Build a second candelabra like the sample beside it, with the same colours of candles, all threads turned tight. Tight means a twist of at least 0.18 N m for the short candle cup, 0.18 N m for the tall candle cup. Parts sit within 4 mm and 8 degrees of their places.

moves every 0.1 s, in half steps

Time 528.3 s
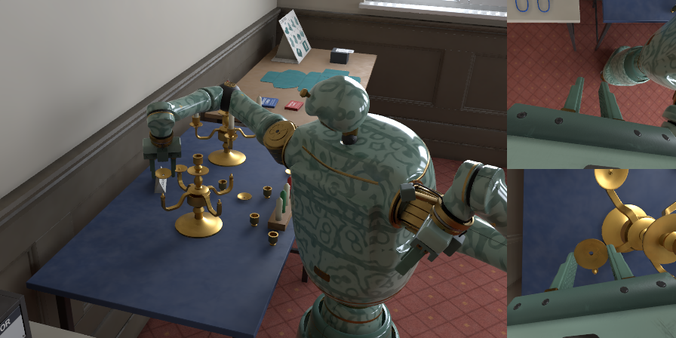C527 R436703625497598518598500520049e482654672 L574657457463590523552500585026e647657450

R516512391472484494500
R517506418476488494500
R512500455486494498500
R505500485494498499500
hold
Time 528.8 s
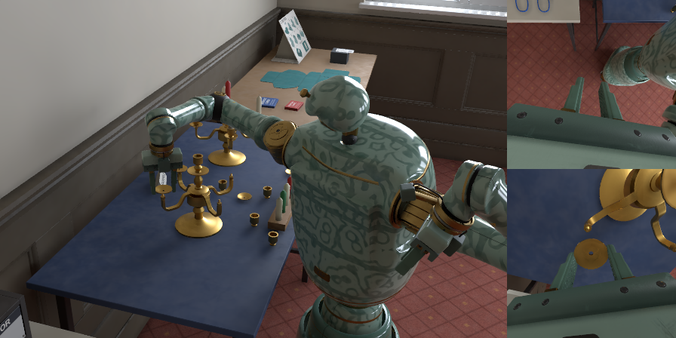C527 R439705607499600501596500529049e476659667 L574657457463590523552500585026e647657450

hold
hold
hold
R497508516
R492516532
R490518537
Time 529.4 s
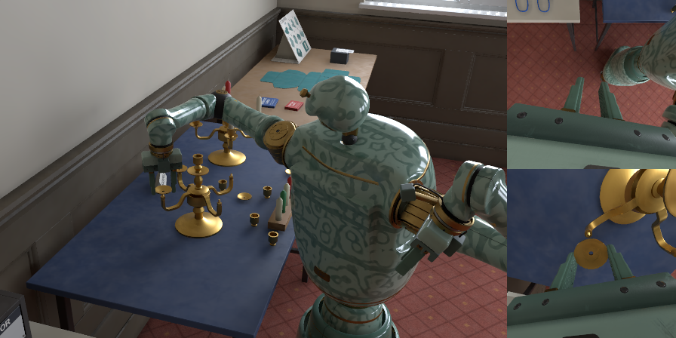C527 R438707610500600501596500529049e478657669 L574657457463590523552500585026e647657450

R492518533503500499500
R495514520
R499512508
R500510500
R500508500
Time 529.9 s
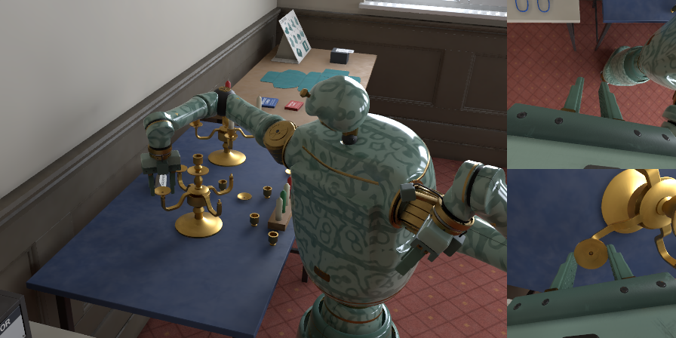C527 R437711614500600502596499529049e480656670 L574657457462590523552500585026e647657450

R500504500
R502502501
hold
hold
R500504500
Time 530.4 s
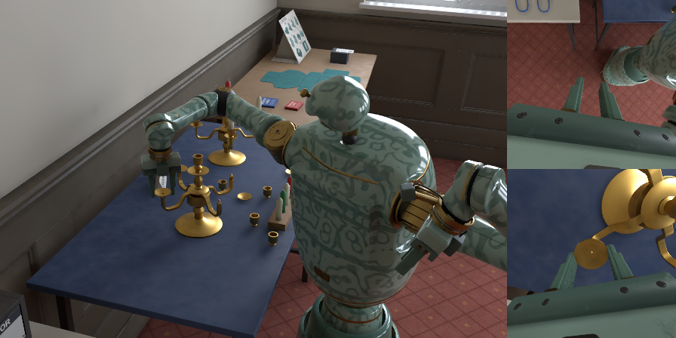C527 R437712614500600502596499529049e480656671 L574657457462590523552500585026e647657450

R500508500
hold
R500502500
hold
hold
R502498501500500500518
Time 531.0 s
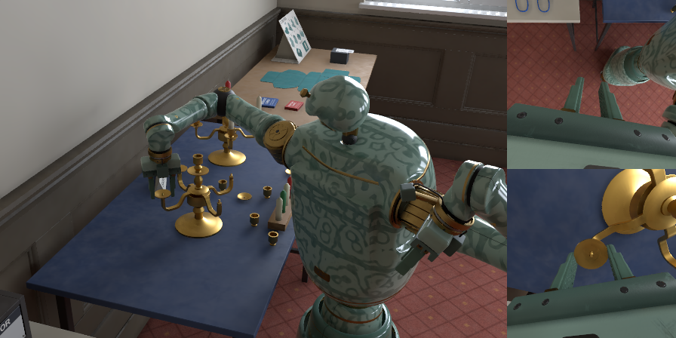C527 R436713614500600502596499529049e480656670 L574657457462590523552500585026e647657450

hold
hold
R500500500
hold
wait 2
R500470500
